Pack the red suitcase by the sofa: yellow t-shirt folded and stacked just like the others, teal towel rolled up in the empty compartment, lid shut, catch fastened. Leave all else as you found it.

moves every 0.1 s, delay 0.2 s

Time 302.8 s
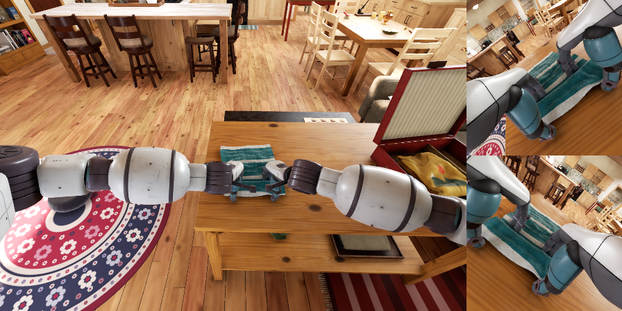C545 R541660373495600506483494598077t521509653i530607655m505607655e647589285 L508661371505600506482506402077t521491653i530393654m506393654e390577316 E500545

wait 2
R500500499t500504500i499497500m500496500 L500500499t500495500i500504500m500503500
R500500497t500508500i499493500m500493500 L500500497t500491500i500508500m500507500
R500500496501500500500t500511500i500490500m500490500 L500500496501500500500t500488500i500511500m500510500
R500500496t500512500i500489500m500489500 L500500496t500488500i500511500m500511500
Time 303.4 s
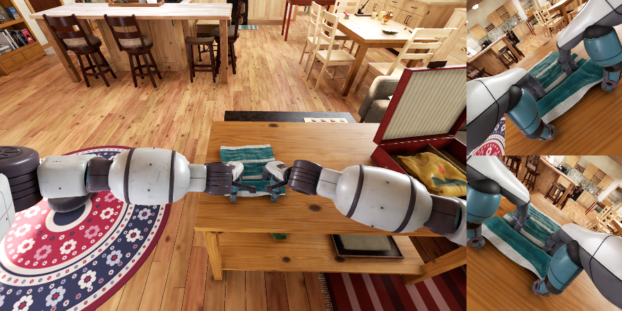C545 R541660373495600506483494598074t521511653i530606655m505605655e648589284 L508661371505600506482507402074t521489653i530395654m506394654e390577316 E500545

R500500496501500500500t500510500i500489500m500489500 L500500496501500500500t500490500i500511500m500511500
R500500496t500509500i500489500m500489500 L500500496t500491500i500511500m500511500e499498501
R500500496501500500500t500509500i500489500m500489500 L500500496501500500500t500492500i500511500m500511500
R500500496t500509500i500489500m500489500 L500500496t500492500i500511500m500511500
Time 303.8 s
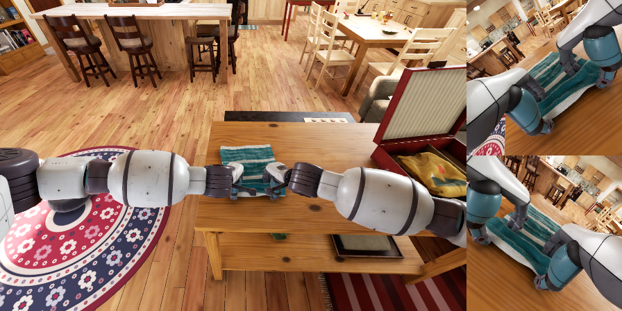C545 R541660371495600507483492598048t521524653i530592655m505592655e648589283 L508661369505600507482508402047t521475653i530409654m506408654e390578315 E500545

R500500496501500500500t500510500i500488500m500489500 L500500496501500500500t500491500i500511500m500512500
R500500496501500500500t500510500i500494500m500494500 L500500496501500500500t500491500i500504500m500505500
R500500496502500500500t500506500i500494500m500495500 L500500496502500500500t500492500i500505500m500505500
R500500497t500504500 L500500496t500495499i500505499m500503499
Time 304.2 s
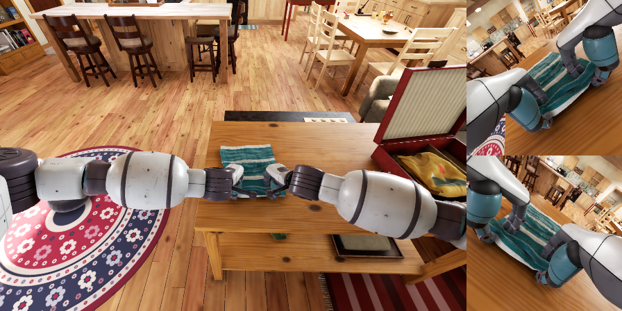C545 R541660369495600508483491598024t522534653i530579655m505578655e649590282 L508661368505600508482509402024t522466653i530422655m506422655e389578315 E500545

R500500496501500500500t500505499i500495499m500497499 L500500496501500500500t501483494i499515496m501509497
R500500496501500500500t501518495i500488496m501493497 L500500496501500500500t503472489i499521492m501512495
R499501496502500500500t502525492i500483494m501490496 L500501496502500500500t502477492i499517494m501509497
R499501496502500500500t501518494i500488496m501493498 L500501496502500500500t501483494i500514495
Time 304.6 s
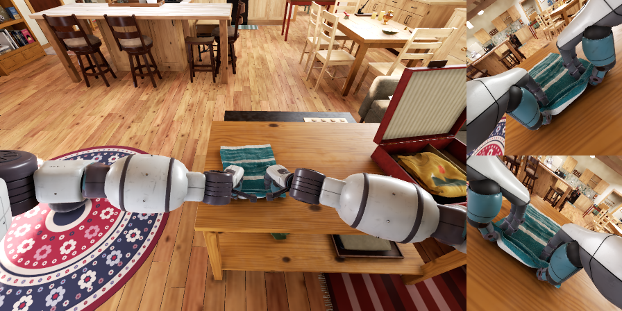C545 R541660368495599510483489598016t522539654i530575655m505576655e650590281 L508660366506599510482511402009t522457652i530428654m506427653e389579314 E500545

R500500496503500500500t500510497i499491497m500497499 L500501496503500500500t501486495i500512496m500504499
R500500496503500500500t500506498i499493498 L500501495503500500500t500489496i500511496m500504499
R500500496503500500500t500504499i499494498m500498499 L500501495503500500500t500492498i500509498m500503500
R500500496503500500500t500502500i500495499m500499500 L500501495503500500500t499495499i500508498m500502500
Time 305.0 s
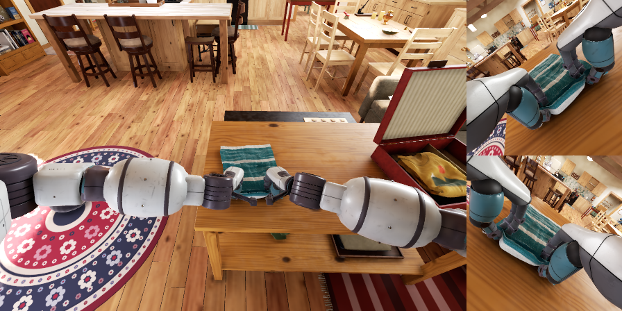C545 R541660366495599514483486598006t522546652i530573654m506572654e650591279 L508660365506599514482514403006t523455651i530428654m506430653e389581313 E500545

R501500495503500500500t500501500i500496499 L500501496503500500500t499497499i500506498m500501500
R500501495503500500500t500500501i500497499 L500501496503500500500t499497500i500505499
Ri500497499m500499500 Lt499498500i500504499m500501500e501499501
Rt500501500 L500501498t499499500i500503499
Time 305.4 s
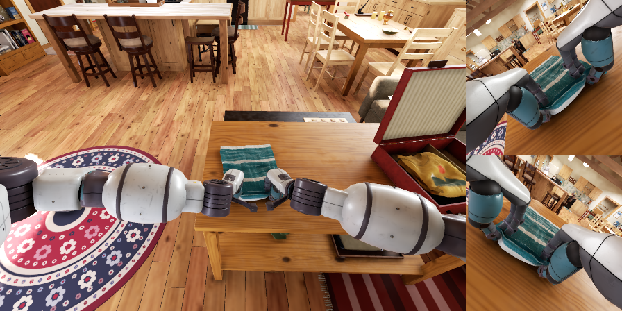C545 R541660365495598517483482597008t522544652i530573655m506573654e651592277 L508661363506598517482518403007t523457652i530429654m506430653e388582312 E500545

Rt500501500m500499500 Lt499499500i500503499
Lt499500500
Ri500498500 Lm500500501
Li500502500
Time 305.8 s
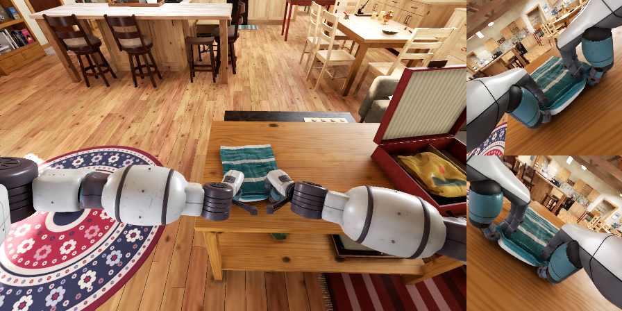C545 R541660364495598519483481597009t521542654i530572655m506572654e651592276 L508660363506598519482520404010t522459653i530429655m506430654e388582312 E500545

Lt500499500
Rm500499500
hold
R501500501t500500499 L500501501t500499500
R501500503t500495500i500505500m500506500 L500500504t499505500i500494500m499493500
R500499506t500487500i500514500m500515500 L500500506t499511500i500485500m500484500
R500499508499500500500t500485500i500518500m500516500e498495507 L500499508499500500500t500514500i499482500m500481500
R500499509498500500500t500486500m500513500 L500499509498500500500m500486500
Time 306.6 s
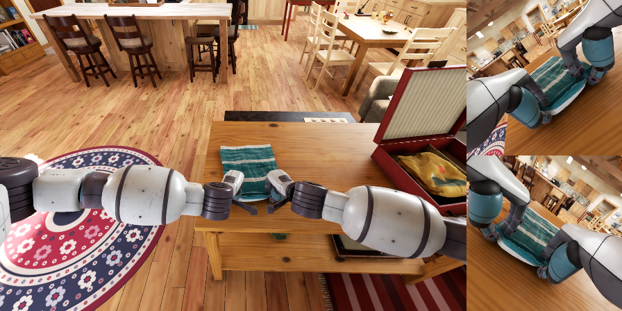C545 R541660365495598519483481597014t521539653i530574655m506575654e651592277 L508660364506598519482519404016t521462654i530426655m506426655e388581313 E500545

R500499510497500500500t500489500 L500498510497500500500t500509500
R500499509497500500500t500495500 L500499510497500500500t500503500
R500498510497500500500t500499500 L500498510497500500500
R500498510497500500500t500502500 L500498510497500500500
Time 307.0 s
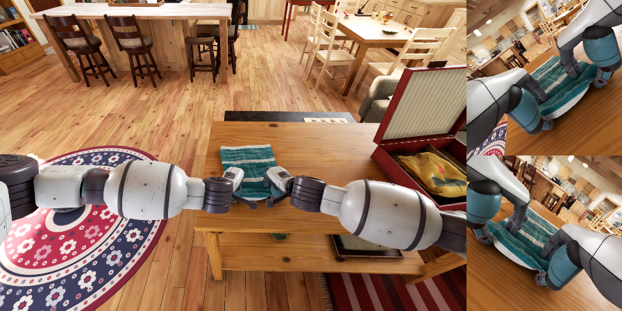C545 R541660368495599516483483597044t521525653i530590655m506590654e650591279 L508660366505599516482517403044t522474653i529410655m506410655e389580313 E500545

R500497511496500500500 L500497510496500500500t500499500
R501497511495500500500 L500497511495500500500
R500496512494500500500 L500497512494500500500e504488508
R500497511494500500500 L500497512494500500500
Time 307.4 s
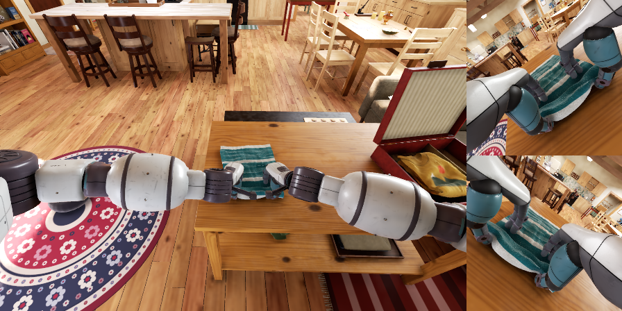C545 R541659372495599511483489598045t521525653i530591655m506590654e648589284 L508659370505599511482512402046t521475653i529410655m506409655e390578315 E500545

R500497510495500500500 L500497510495500500500
R500497509496500500500 L500496509496500500500
R500498508 L500498507497500500500
R500498508499500500500 L500498507
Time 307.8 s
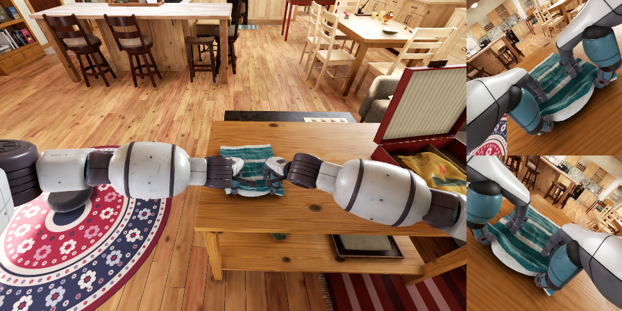C545 R541657376495600503483496598045t522525653i530591655m506590654e646587287 L508658375505600503482504402045t521475653i529410655m506409655e391573317 E500545

R501499508499500500500 L500499508499500500500
R500498508 L501498508
R500499507e498496505 L501498508
R500499507 L500499507
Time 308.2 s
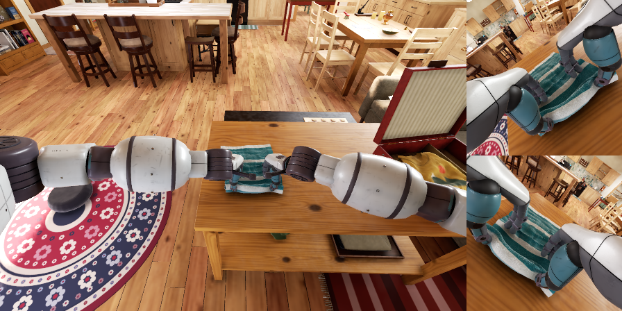C545 R542656379495600501483499598045t522525653i530591655m506590654e645587289 L508657377505600501482502402045t521475653i529410655m506409655e392573319 E500545

R500499508 L499499508
R500500507 L500500506
R500500504 L500500504
hold
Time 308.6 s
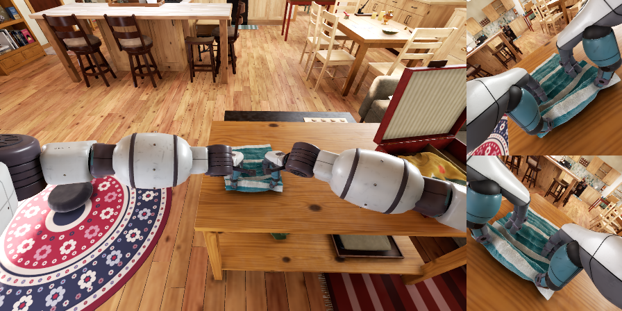C545 R541656382495600501483499599045t522525653i530591655m506590654e644586291 L508657380505600501482502402045t521475653i529410655m506409655e393572319 E500545

hold
hold
R500500501 L500500501
R500500503 L500500503
R500500505501500500500 L500500504501500500500
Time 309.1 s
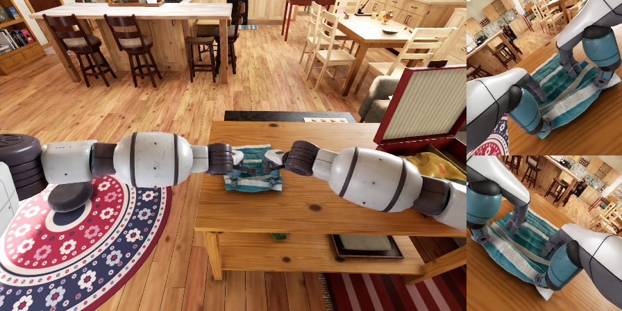C545 R541656383495600501483499598045t522525653i530591655m506590654e644586291 L508657381505600501482502402045t521475653i529410655m506409655e393572319 E500545

R500500506 L500499505
R500500507501500500500 L500500506501500500500e502497502
R500500508502500500500 L500499507502500500500
R500500508 L500500507
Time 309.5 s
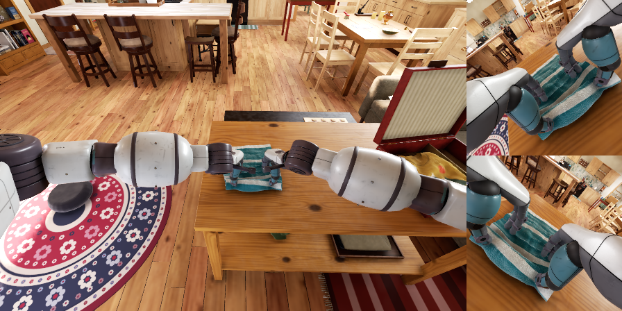C545 R541656385495600501483498598045t522525653i530591655m506590654e643586292 L508657383505600502482503402045t521475653i529410655m506409655e394572319 E500545

R500501507502500500500 L500501506501500500500
R500499508 L500500507501500500500
R500500508 L500500507
R500500509 L500500507501500500500
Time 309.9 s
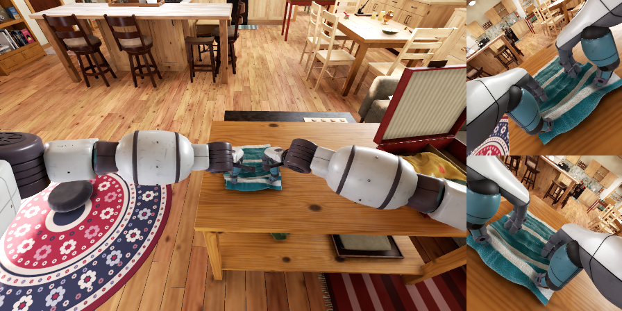C545 R541656388495600504483495598045t522525653i530591655m506590654e642587293 L508657386505600503482504402045t521475653i529410655m506409655e394572320 E500545

R500501509 L500500507
R500501508501500500500 L501500507
R500500508 L501500507
R500500507 L500500507
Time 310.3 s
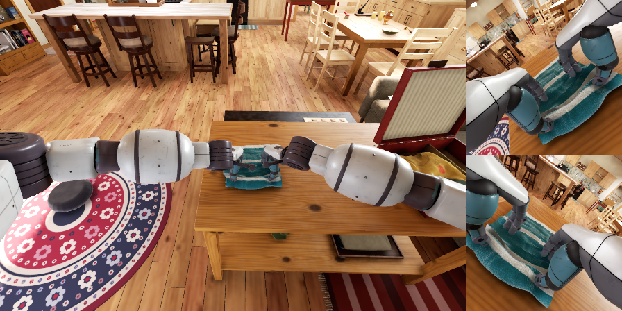C545 R541656392495600504483495598045t522525653i530591655m506590654e641587294 L508657388505600504482505402045t521475653i529410655m506409655e395572320 E500545

R500500507 L500500506
R501500505 L500500504
R501500503 L500500502
hold
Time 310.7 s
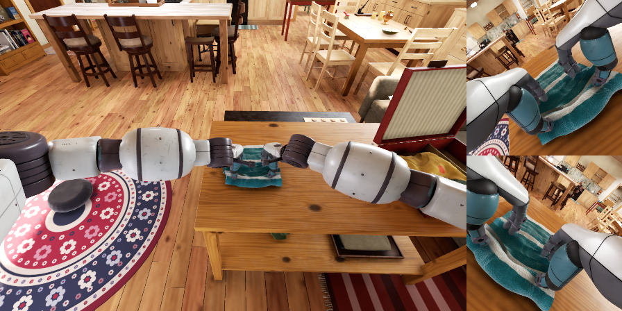C545 R541656394495600505483495598045t522525653i530591655m506590654e640587295 L508657391505600504482505402045t521475653i529410655m506409655e396572321 E500545

hold
R499500500
hold
hold
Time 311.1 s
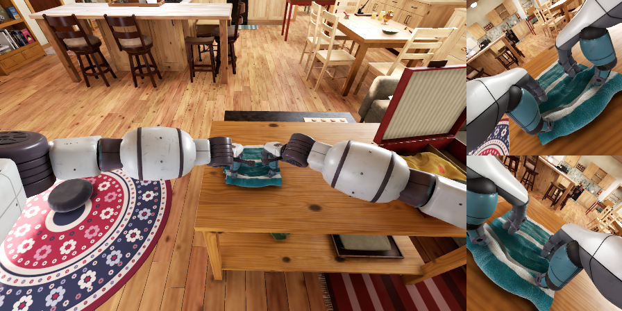C545 R542656395495600505483494598045t522525653i530591655m506590654e640587295 L508657391505600505482505402045t521475653i529410655m506409655e396572321 E500545

L500503503494500500500e505492505
L500505505487500500500t500503500i500496500m500496500
L500505508483500500500t500507500i500492500m500493500
L501505507484500500500t500511500i500490500m500490500
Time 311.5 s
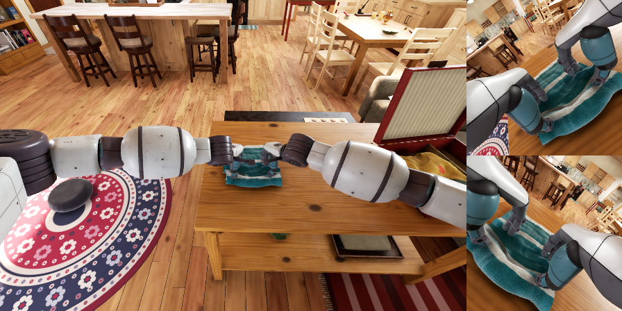C545 R541656395495600505483494598045t522525653i530591655m506590654e640587296 L508658392505600497482498402046t521475653i529409655m506409655e398570323 E500545

L501503506489500500500t500512500i500489500m500489500
L500502504494500500500t500510500i500491500m500491500
L499501503499500500500m500494500
L499501503m500494500
